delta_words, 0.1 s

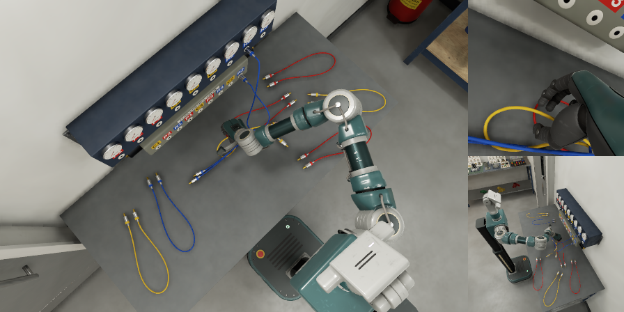R -22 1266 373, -8 100 -5, -44 1 90, 26, tips 15 26 124, 24 67 125, 6 67 125, -10 41 66, -21 39 59. Base. Camera 1322, 0 97 22, 100 0 0

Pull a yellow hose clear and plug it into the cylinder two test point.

R down 2 tipaway 0 close 1t500501500i500499500m500498500r500500500l500500500
